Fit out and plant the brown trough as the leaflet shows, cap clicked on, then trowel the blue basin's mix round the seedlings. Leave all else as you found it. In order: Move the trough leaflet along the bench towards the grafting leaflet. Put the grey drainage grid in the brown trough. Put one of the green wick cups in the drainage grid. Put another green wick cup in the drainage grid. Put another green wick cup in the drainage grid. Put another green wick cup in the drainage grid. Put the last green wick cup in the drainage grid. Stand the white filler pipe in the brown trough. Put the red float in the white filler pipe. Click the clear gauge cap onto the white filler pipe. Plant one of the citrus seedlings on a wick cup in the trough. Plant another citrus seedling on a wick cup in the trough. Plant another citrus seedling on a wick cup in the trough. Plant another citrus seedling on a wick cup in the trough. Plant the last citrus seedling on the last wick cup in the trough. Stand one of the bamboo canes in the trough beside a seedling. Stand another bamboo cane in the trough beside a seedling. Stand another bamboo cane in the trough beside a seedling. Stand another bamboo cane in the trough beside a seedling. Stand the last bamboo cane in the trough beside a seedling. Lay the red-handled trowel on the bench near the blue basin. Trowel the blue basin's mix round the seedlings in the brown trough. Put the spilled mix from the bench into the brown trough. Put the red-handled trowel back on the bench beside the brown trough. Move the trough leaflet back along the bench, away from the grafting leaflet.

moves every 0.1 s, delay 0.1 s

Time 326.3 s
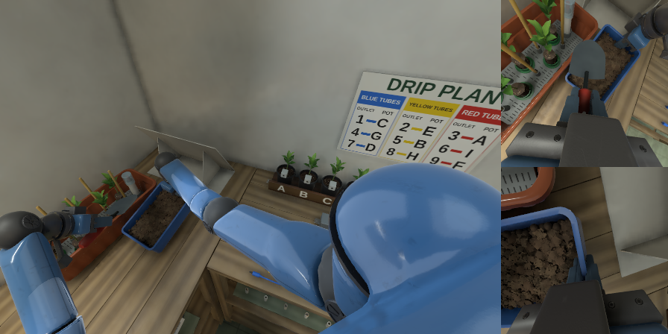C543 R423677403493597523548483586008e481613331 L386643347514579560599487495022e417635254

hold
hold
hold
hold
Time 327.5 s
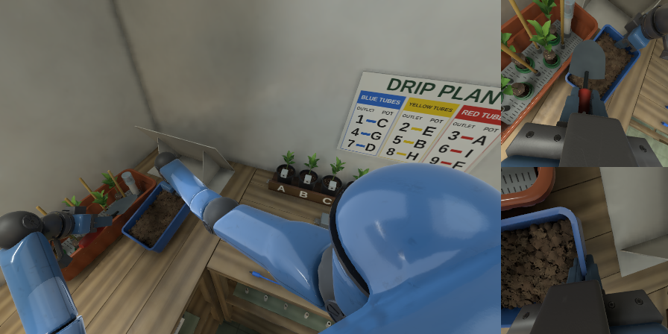C543 R423677403493597523548483586008e481613331 L385643347513579560599487495022e417635254

hold
hold
hold
hold
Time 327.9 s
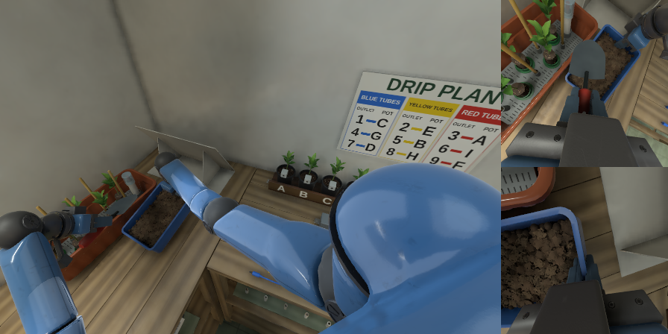C543 R423677403493597523548483586008e481613331 L385643347513579560599487495022e417635254

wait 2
R498492497 L500516488499506499500
R496489496497499501500 L500534477499512499500
R496491496 L500540475500516498500
L502538480500517498500
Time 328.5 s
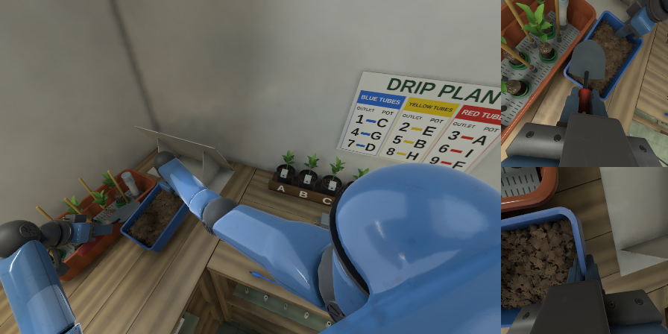C543 R422676402493597523548483586009e480612330 L385651342520580557598486486022e416638250

L505535491500516500500
L508531503501514503500
L511521516502511506500
L513511525504508509500
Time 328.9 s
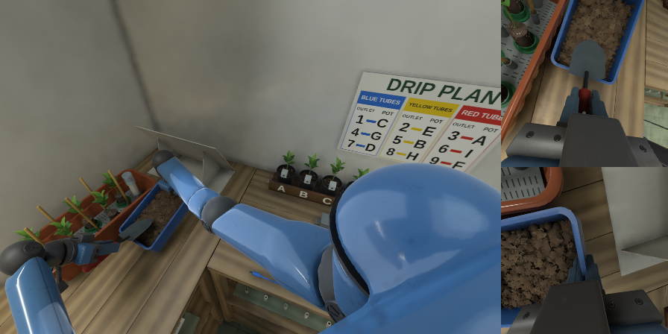C543 R421675403494597522547483587009e480612331 L387667339533579551591486462022e416639247

L514507528506506508500
L514506529507504504500
L515505529509502500500
L517504530510500497500
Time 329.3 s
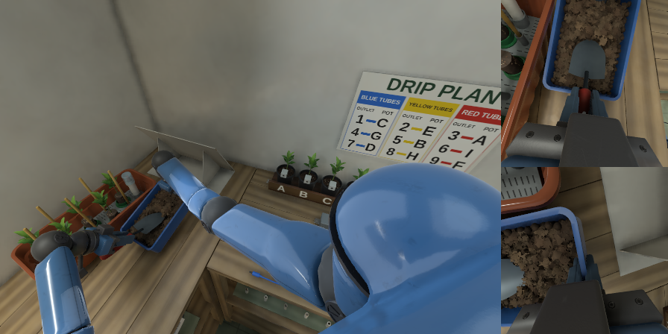C543 R421675403494597523547482586009e479612330 L393672351531578555588498452022e418637252

L518502530509499495500
L516499527507500496500
L508494512506500497500
L499490495506500497500
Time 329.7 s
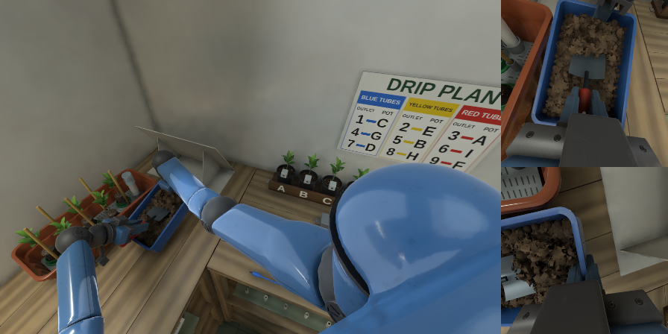C543 R422675403494597523547483586009e480612331 L400673364535568564588500452022e419634257

L492489483507500496500
L488490476507500496500
L486493472505500497500
L487496474503500499500
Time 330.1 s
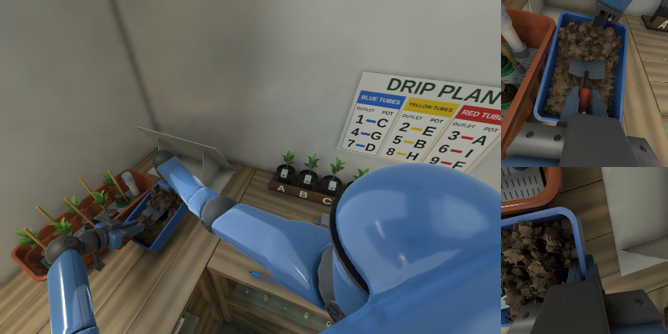C543 R421675402493597522547484587009e480612331 L397670359538560570588500452022e419638251

L493497484
R501497499
hold
L500499500
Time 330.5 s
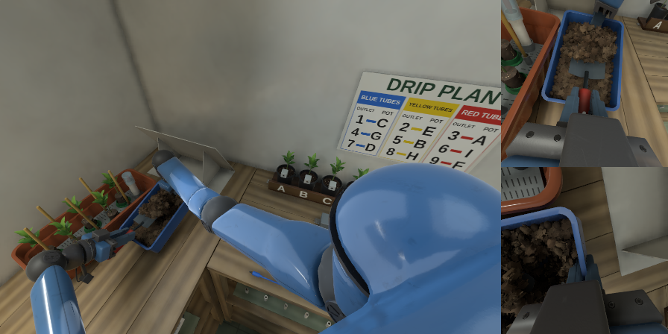C543 R421675402493597522547484587009e480612331 L393669351539558572588500452022e419641246

hold
hold
hold
hold
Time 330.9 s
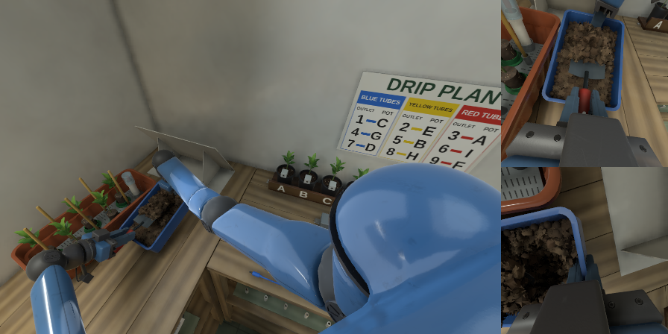C543 R421675402493597522547484587009e480612331 L393669352539558571588500452022e419641246

hold
hold
L501498499501500499500
hold
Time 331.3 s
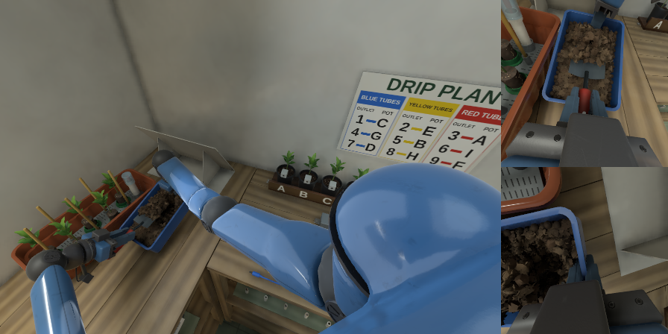C543 R421675402493597522547484587009e480612331 L393669352539558571588500452022e418641246

hold
hold
hold
hold
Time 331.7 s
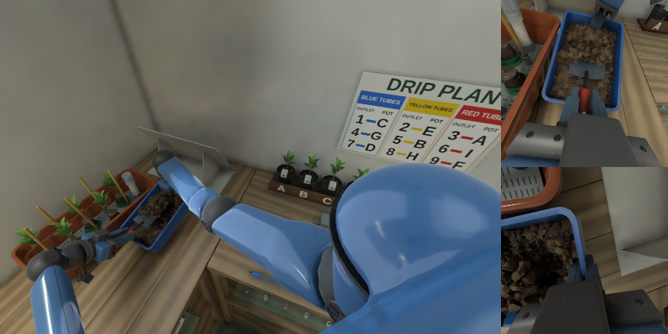C543 R421675402493597522547484587009e480612331 L393669352539557572588499452022e418641246

L496486496500498501500
L492474494500495502500
L490476499501489502500
L487485505501485502500
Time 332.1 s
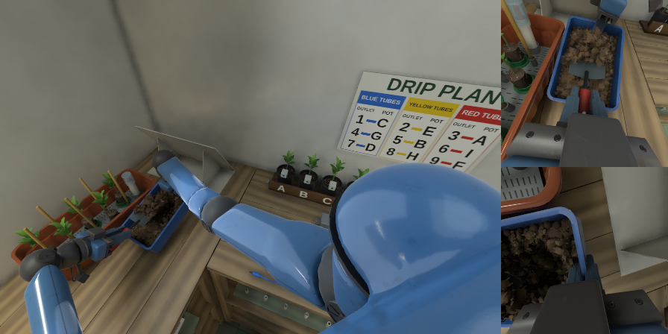C543 R421675402493597522547484587009e480612331 L391663350536558573590501456022e419641245

L483491510499484500500
L479495514497484496500
L477500514495488490500
L478503512494492486500
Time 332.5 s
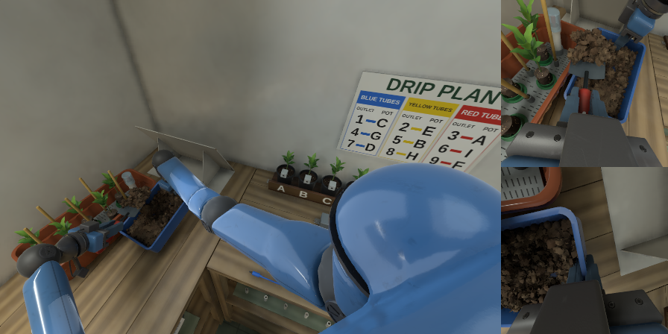C543 R421675403493597522547483587009e479612331 L383659355518560578598499478022e419641246

L483501510494493484500
L490499508494492484500
L497496505493492485500
L502494504493492486500
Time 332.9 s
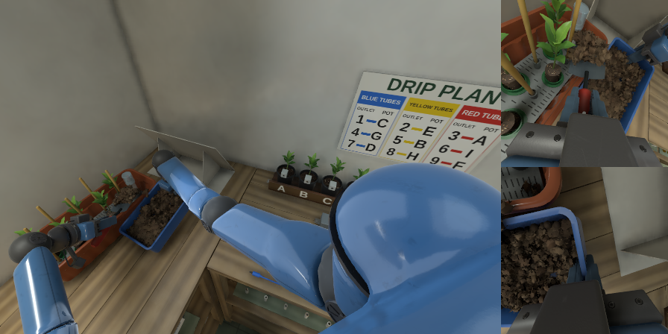C543 R421675402493597522547483587009e480612331 L376661360523563574596474492022e412633254

L504494504493492486500
L505495504493492485500
L504493504493492485500
L504493504493492486500
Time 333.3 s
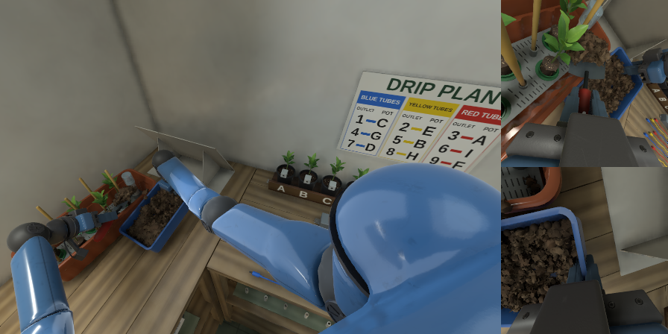C543 R421675402493597522547484587009e480612331 L377659363529565570588453508022e408628258

L505493503494492486500
L505492502496491485500
L505492501498490485500
L505492500499490485500
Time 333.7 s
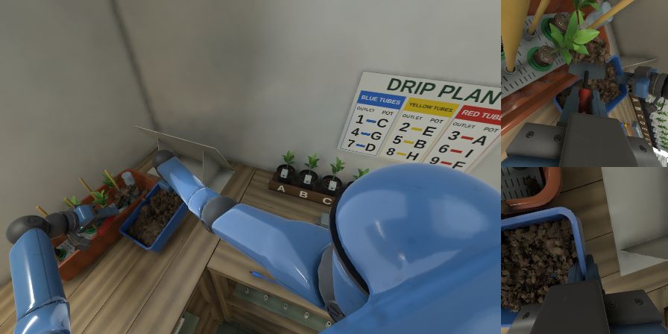C543 R421675402493597522547484587009e480612331 L379656364535565568573436524022e407625261

L505491500500489485500
L504491499501489485500
L504491498501489486500
L504491498501488486500
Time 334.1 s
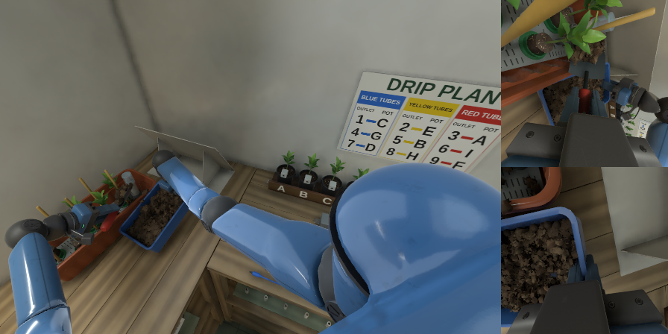C543 R421675402493597522547484587009e480612331 L380653365537557573551422535022e408627259

L505491499502489486500
L504492499503489485500
L503493499503490485500
L504495498503491485500
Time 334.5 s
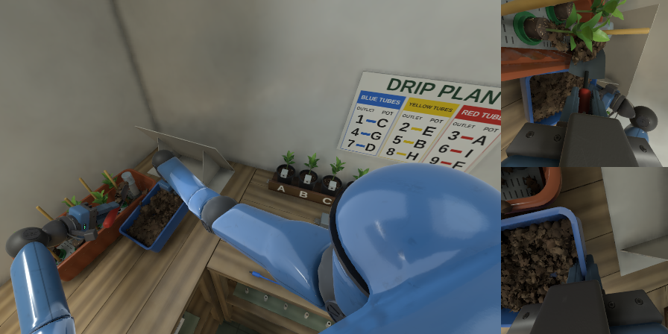C543 R421675402493597522547484587009e480612331 L382650365535547581525412541022e410632255

L504496498503491484500
L503497498504491484500
L503497498504492484500
L503497498504492484500
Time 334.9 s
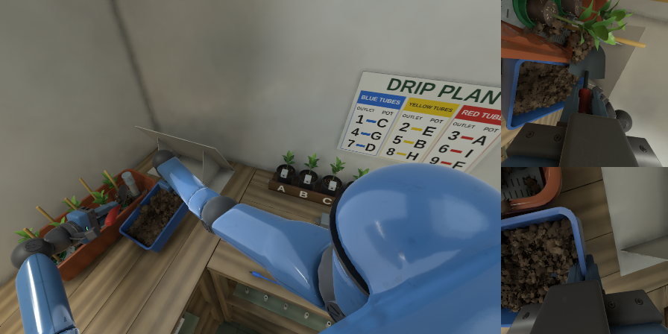C543 R421675402493597522547484587009e480612331 L383649364533535587497408538022e413636250

L503498498504492484500
L503498498504493485500
L502499498503496491500
hold
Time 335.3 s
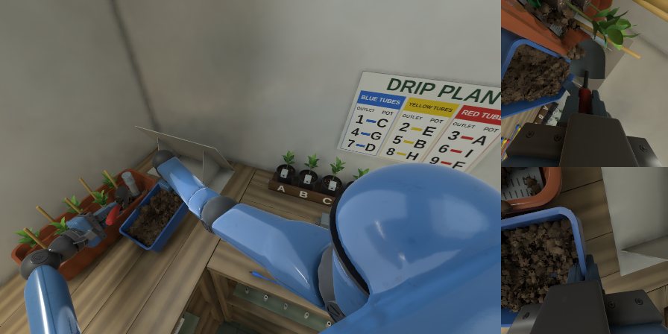C543 R421675402493597522547483587009e480612331 L384649364530522593470410531022e416639247

hold
hold
hold
hold
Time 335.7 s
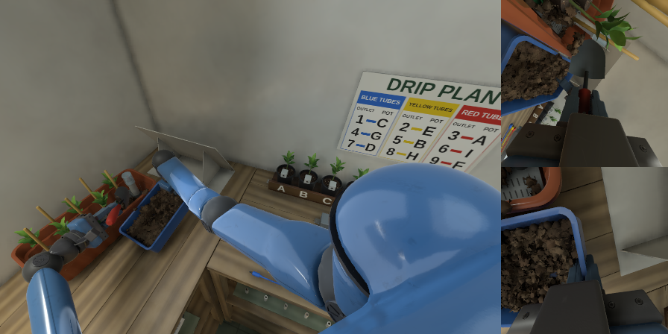C543 R421675402493597522547484587009e480612331 L384649364529521593468410530022e417640246

hold
hold
hold
hold
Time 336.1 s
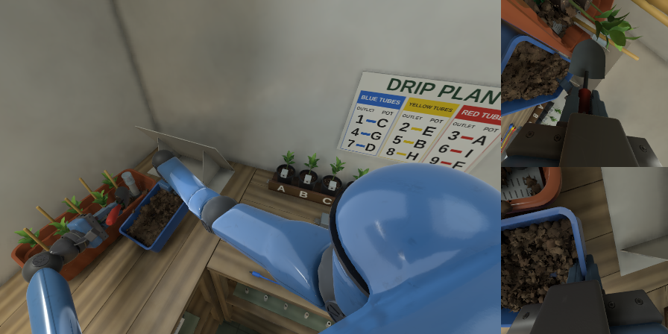C543 R421675402493597522547483587009e480612331 L384649364529521593468410530022e417640246

hold
hold
hold
hold
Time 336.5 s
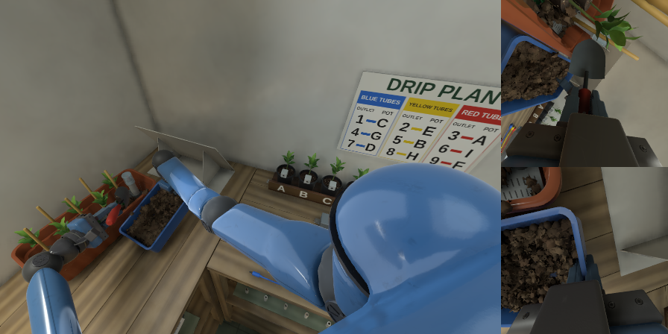C543 R421675402493597522547483587008e480612331 L384649364529521593468410530022e417640246

hold
hold
hold
hold
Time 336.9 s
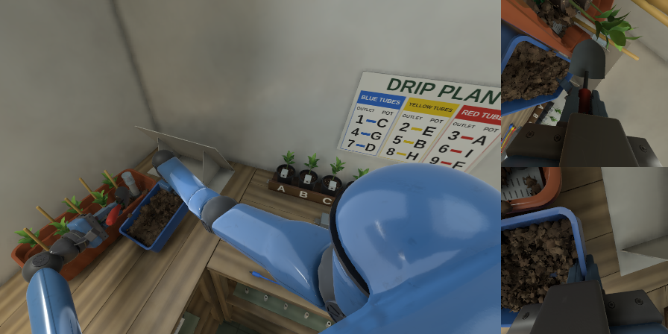C543 R421675402493597522547483587008e480612331 L384649364529521593468410530022e417640246

hold
hold
hold
hold
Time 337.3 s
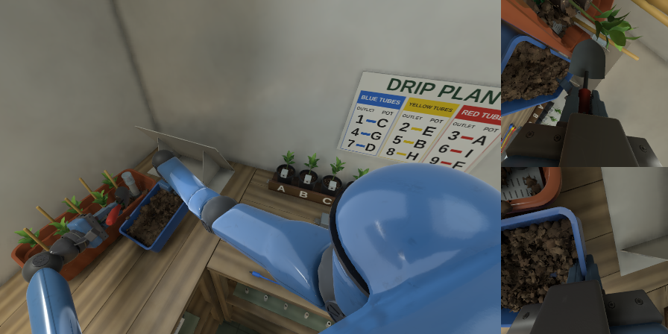C543 R421675402493597522547483587008e480612331 L384649364529521593468410530022e417640246

hold
hold
hold
hold
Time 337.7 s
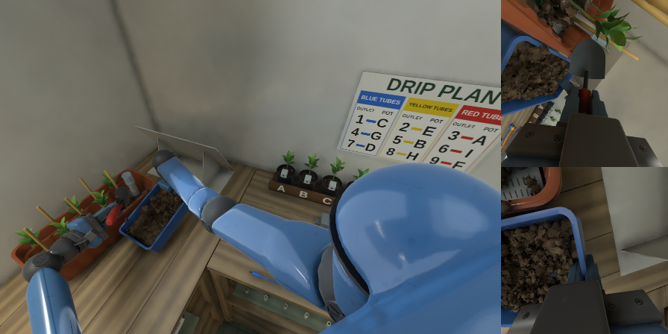C543 R421675402493597522547483587008e480612331 L384649364529521593468410530022e417640246

hold
hold
hold
hold
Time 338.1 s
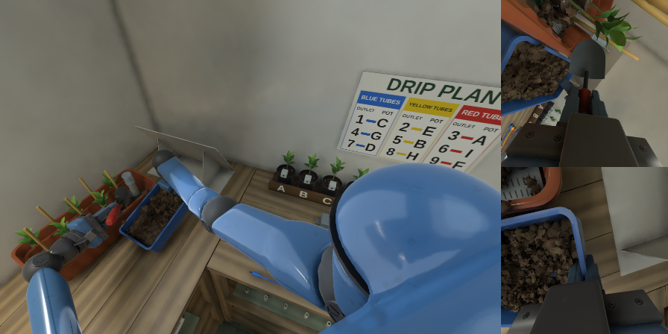C543 R421675402493597522547483587008e480612331 L384649364529521593468410530022e417640246

hold
hold
L503493491501504506500
L506488485501509512500
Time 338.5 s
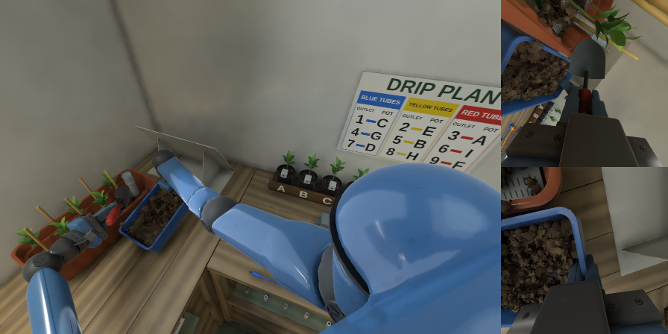C543 R421675402493597522547484587009e480612331 L384648364530521593469410530022e417640246

L506489485501511514500
L504492489502511514500
L503495491502511514500
L503497492502511513500
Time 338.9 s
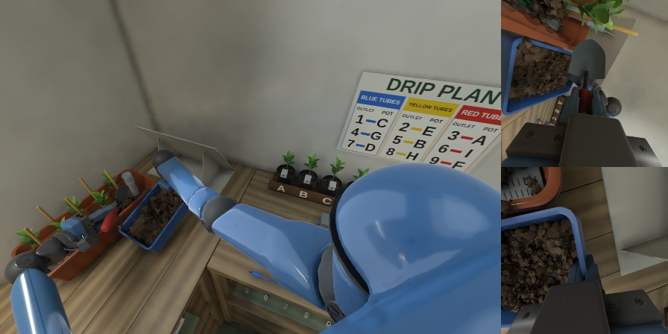C543 R421675403493597522547484587009e480612331 L386645358539526588494405531022e415639246

L502498492502511514500
L502498491502511514500
L503499491502511514500
L503500492502511514500
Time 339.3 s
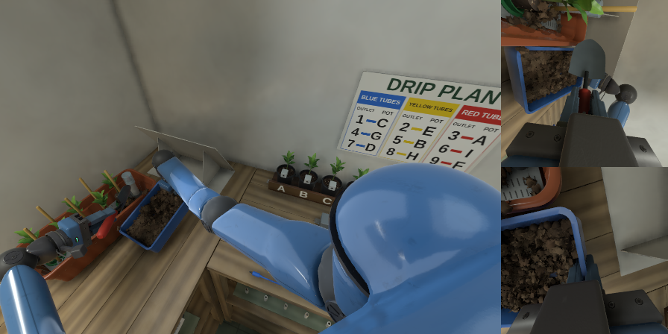C543 R421675402493597522547484587009e480612331 L387644354547533582520406527022e412637247

L502501491501511514500
L502502491501511514500
L502502492502511514500
L502503491502511514500
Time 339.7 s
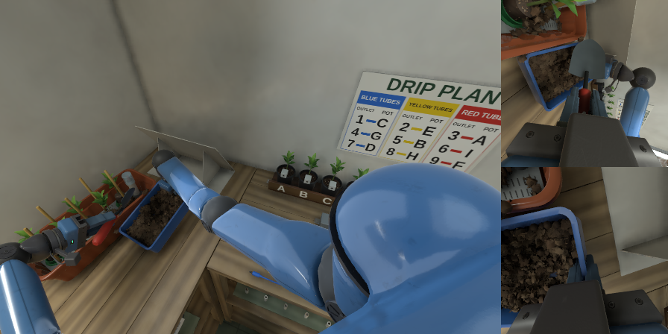C543 R421675402493597522547484587009e480612331 L388646351553542574544412519022e410635249

L502504491502510514500
L502504491502510514500
L502505491501511514500
L502505491501511514500
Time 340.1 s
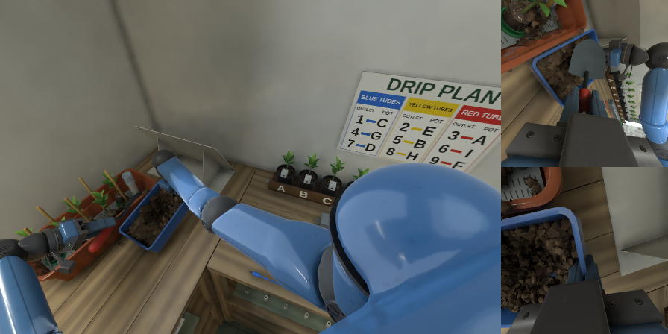C543 R421675402493597522547484587009e480612331 L388648347554552566564424508022e409634250

L502506491502511514500
L501507491502511514500
L501508490502511513500
L501508489502511514500
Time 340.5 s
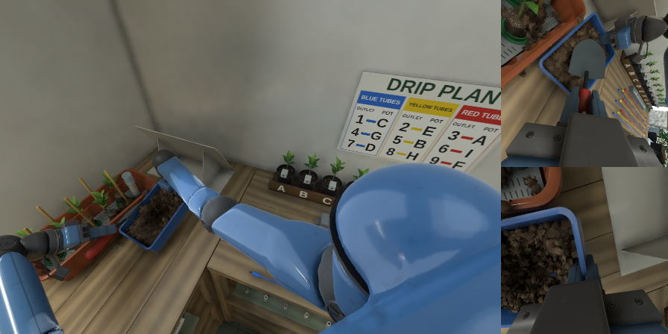C543 R421675402493597522547484587008e480612331 L389652344552562559579440493022e409634250

L500510489501510514500
L500511490501510514500
L501513489502511514500
L501514489502511514500
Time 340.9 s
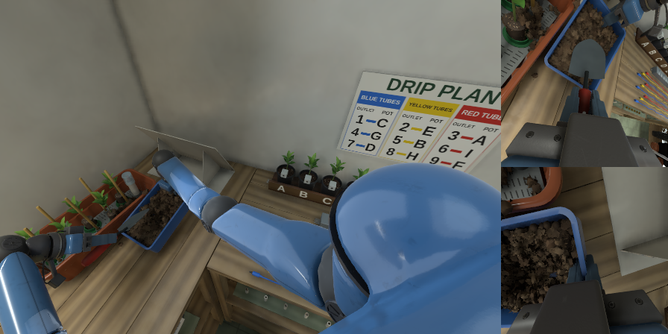C543 R421675402493597522547484587008e480612331 L388657339547571552588458478022e411635250

L500514489501511514500
L501515490501511514500
L504516497503510514500
L508516506503508513500
